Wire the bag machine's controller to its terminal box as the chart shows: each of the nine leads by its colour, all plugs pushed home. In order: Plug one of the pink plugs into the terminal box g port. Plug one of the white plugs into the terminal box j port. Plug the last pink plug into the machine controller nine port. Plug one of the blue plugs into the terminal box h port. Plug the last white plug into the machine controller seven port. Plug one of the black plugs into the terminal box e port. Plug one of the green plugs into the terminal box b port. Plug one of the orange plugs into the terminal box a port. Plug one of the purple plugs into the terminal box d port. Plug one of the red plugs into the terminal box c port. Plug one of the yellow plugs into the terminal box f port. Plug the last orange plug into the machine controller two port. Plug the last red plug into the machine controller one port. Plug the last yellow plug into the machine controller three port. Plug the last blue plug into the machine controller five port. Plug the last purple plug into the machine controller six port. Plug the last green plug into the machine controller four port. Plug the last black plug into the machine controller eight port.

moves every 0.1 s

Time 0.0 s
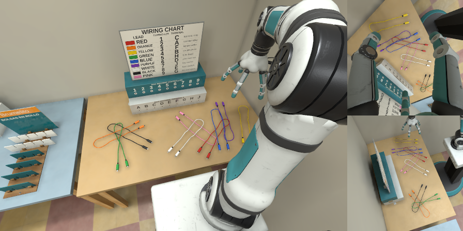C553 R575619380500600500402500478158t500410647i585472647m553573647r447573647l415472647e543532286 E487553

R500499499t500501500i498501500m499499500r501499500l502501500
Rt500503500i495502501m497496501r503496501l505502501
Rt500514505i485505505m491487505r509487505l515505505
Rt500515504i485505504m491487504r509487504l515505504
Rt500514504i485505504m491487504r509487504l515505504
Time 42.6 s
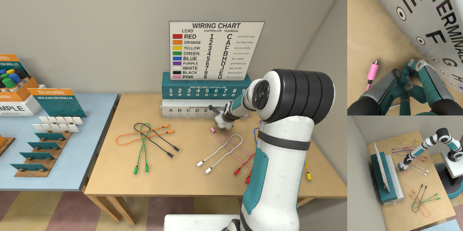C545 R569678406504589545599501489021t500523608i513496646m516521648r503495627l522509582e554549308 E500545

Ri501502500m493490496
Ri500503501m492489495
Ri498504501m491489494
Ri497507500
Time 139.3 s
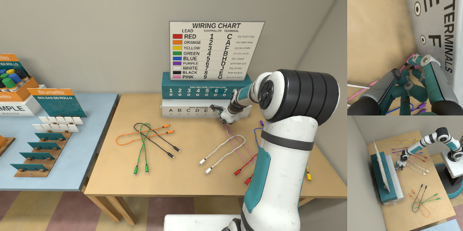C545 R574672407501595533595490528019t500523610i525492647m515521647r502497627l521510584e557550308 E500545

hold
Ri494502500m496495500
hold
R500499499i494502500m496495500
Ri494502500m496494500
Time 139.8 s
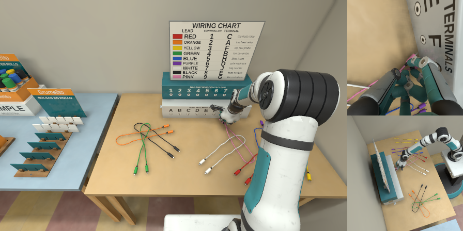C545 R574672407501595533595490528016t500523610i521493647m512518647r502497627l521510584e557550308 E500545

Ri494502500m496494500
Rt500505491i494502500
Ri494502500m496494500
Ri494502499m497494499
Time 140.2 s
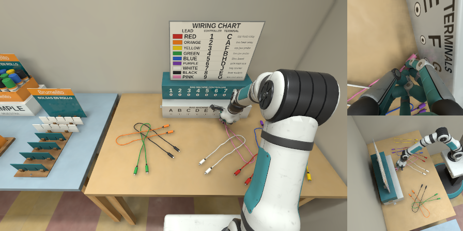C545 R574672407501595533595490528013t500523610i515495648m509513648r502497627l521510584e557550308 E500545

Ri494503499m498493499
Ri494504499m498493499
Ri495505499m499492499
Ri494506498m498490497
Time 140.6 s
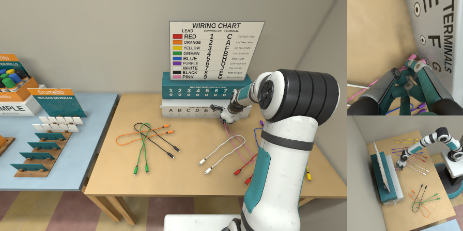C545 R574672407501595533595490528011t500523610i514494650m508512650r502497627l521509584e557550308 E500545

Ri493507497
R500498501
R500496503
R501495505
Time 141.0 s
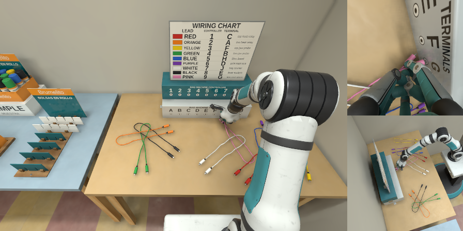C545 R574672407501595532595490528010t500523609i511494650m505511650r502497627l521510584e556550308 E500545

R501495506
R501496507i498508498m503492498
R500496507i501508499m506494499
R500496507i504509500m508495500
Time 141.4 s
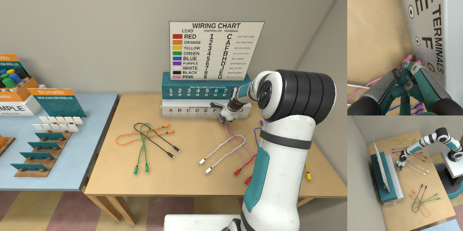C545 R574671410501595532595490528008t500523608i506492648m500509648r502497627l521510584e557550310 E500545

R501497507t500505490i505509501r506492489
R501497506i507508502m509497501
Ri508506503m509499502
hold
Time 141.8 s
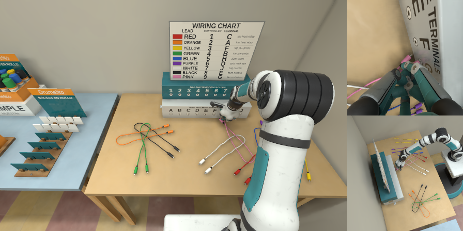C545 R574670411501595532595490528007t500523609i505492647m499508646r502497627l521510584e557551310 E500545

hold
hold
hold
R500498505
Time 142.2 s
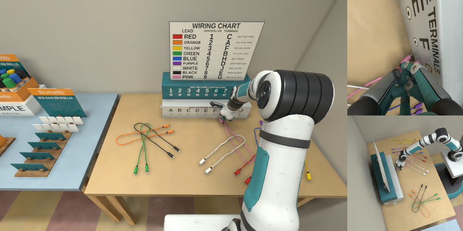C545 R574670411501595532595490528007t500523608i505491647m499508646r502497627l521510584e557551310 E500545

hold
hold
hold
R501497505
R502496505
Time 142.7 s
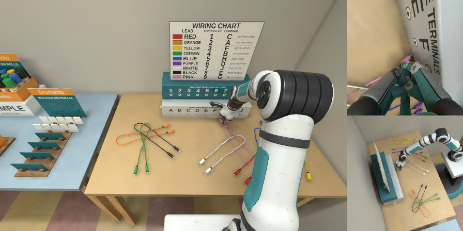C545 R574670411501595532595490528008t500523609i505491647m498508646r503497627l521510584e557551311 E500545

R502496505
R501496505
hold
R501497505
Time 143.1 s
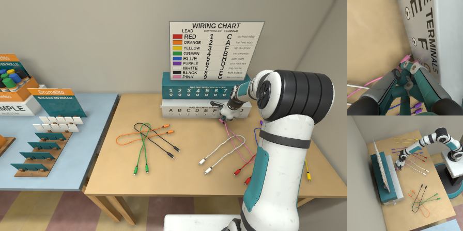C545 R574670411500595532595490528008t500523608i505491647m498508646r503497627l521510584e557551310 E500545

hold
hold
R501497505
R501496505
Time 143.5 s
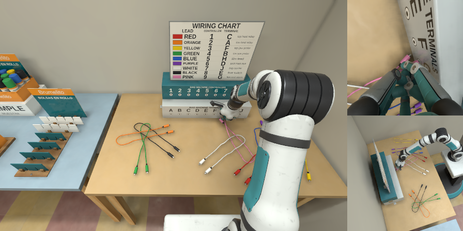C545 R574670411500595531595490528008t500523608i504491647m498508646r503497627l521510584e557551310 E500545

R501495506
hold
R501496505
hold
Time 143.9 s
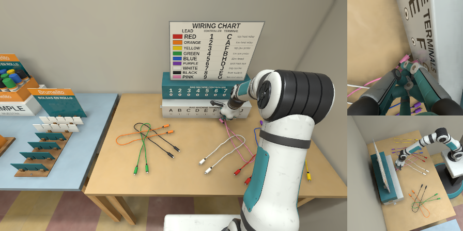C545 R574669411500595531595490528008t500523608i504491647m498508646r503497627l521510583e557551310 E500545

hold
hold
R500498501
R500499497
R500500494
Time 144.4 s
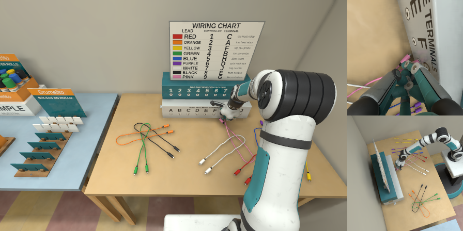C545 R574669410501595532595490528008t500523608i507492648m501509647r503497627l521510583e556550309 E500545

R500500493
R500499494t500505491i503506500m504496500
R500499495t500505492i499506499m501495498
Ri495505497m498494497r505492489
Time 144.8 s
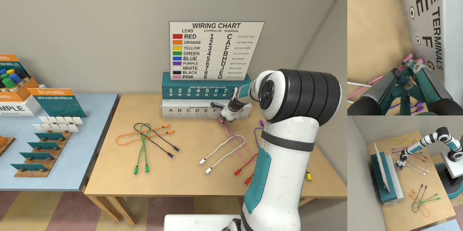C545 R574669408501595533595490528011t500523610i514494651m507511650r503496627l522510583e556549307 E500545

Ri493505497
hold
hold
hold
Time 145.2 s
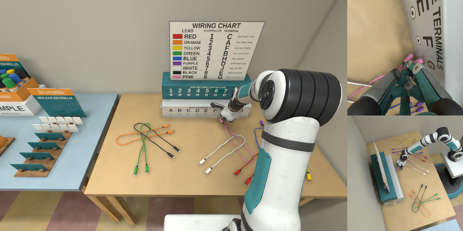C545 R574669407501595533595490528010t500523609i511496650m505510649r503496627l521510584e556549307 E500545

R501500501
R501500503
R501500504
R500500505
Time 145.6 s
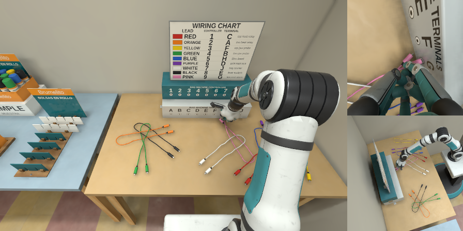C545 R574670409501595532595490528008t500523610i508495649m503509647r503496627l522510583e556550308 E500545

R500500506
R501500506t500504490r506492489
R501500505
R500499505
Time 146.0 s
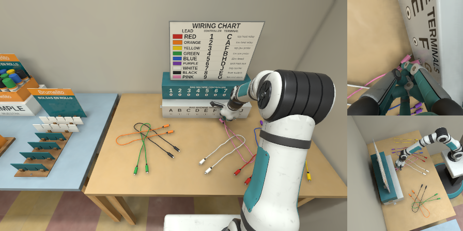C545 R574670411501595532595490528007t500523608i504492647m500507646r502496627l522510584e557551310 E500545

R500499505t500505491
Rt500505492
hold
hold
Rt500505490i504508501m506498501
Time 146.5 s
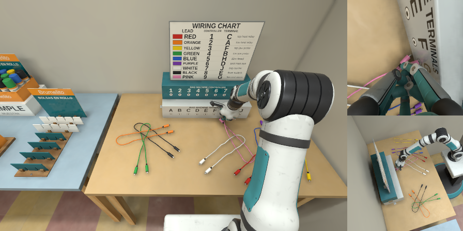C545 R574670411501595532595490528007t500523608i503492647m499507645r502496627l522510584e557551311 E500545

R500500504
hold
R500500504t500505491m507499502
hold
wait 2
